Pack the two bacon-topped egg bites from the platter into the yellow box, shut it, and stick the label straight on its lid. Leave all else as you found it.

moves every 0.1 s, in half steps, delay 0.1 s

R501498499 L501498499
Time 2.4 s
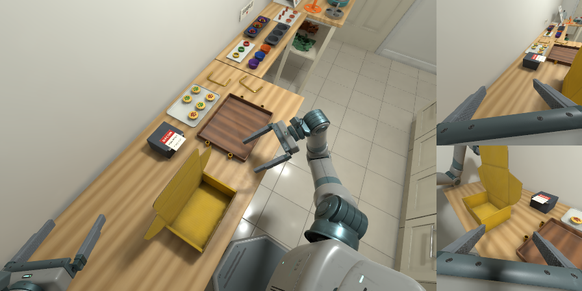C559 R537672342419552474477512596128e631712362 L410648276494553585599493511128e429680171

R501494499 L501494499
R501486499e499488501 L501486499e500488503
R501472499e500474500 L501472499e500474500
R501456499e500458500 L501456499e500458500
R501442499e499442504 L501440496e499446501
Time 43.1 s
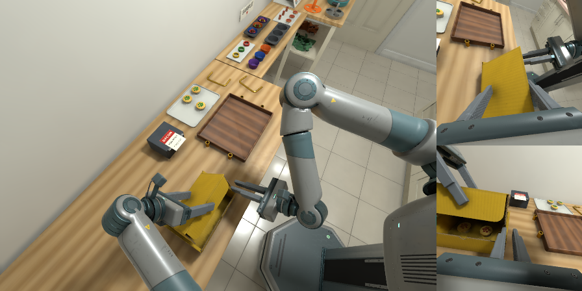C559 R524674314424548544550500586016e564600356 L493665296558574534579459454092e517624217

R485490586531480474500 L511522496508502518500
R454498582540472466500e545418548 L512528495511502523500
R434502575546466460500 L515530495516502527500
R422504570547462459500e541450541 L515534492517500529500
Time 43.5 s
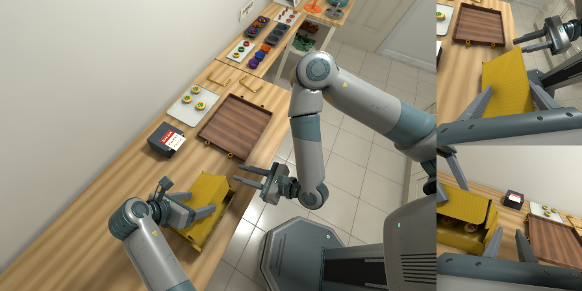C559 R524672326426550544541482589034e571589365 L494667296552577536581468452093e517627209

R416504567550460459500e540486554 L515534492519500530500
R413506565549458460500e539514561 L514536491519500530500
R412508563549456460500e533522553 L512536492517500532500
R409506561549456460500e525518541 L512536492517500532500
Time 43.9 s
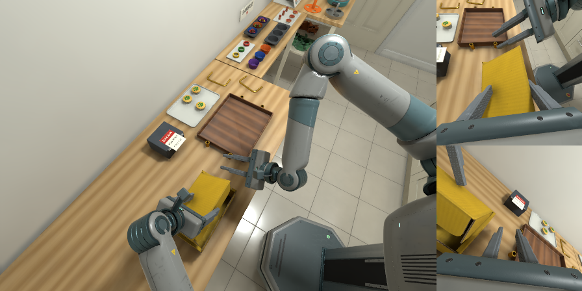C559 R511673337428555543515452586034e577583372 L496671295538581545585488449093e517633195

R406506555549454460500e516518527 L511536494517500529500
R404506551549454460500e507520517 L508532494514500523500
R402506547547452462500e497518503 L508526494511500518500
R405504544546454463500e490518494 L508516494505500510503
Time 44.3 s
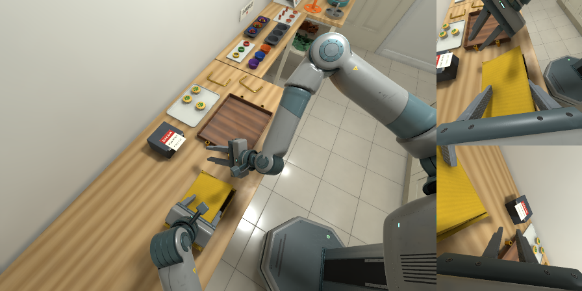C559 R496675346431559541483431570034e580586377 L498676294523581554586509449093e520638184

R408504541543454463500e485516487 L509508492500500506500
R420504533538460469500e484518485 L516494488
R438502525530468476500e487524491 L527480481
R461500514519478485500e490528496 L544464472
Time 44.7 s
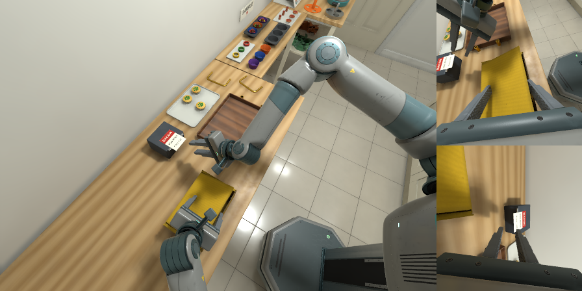C559 R480676353433563540454423544034e578588376 L499678293519581556585516449097e521640180

R481498507 L559450464
R495498503505494497500 L568448459
L577458456
L571480459
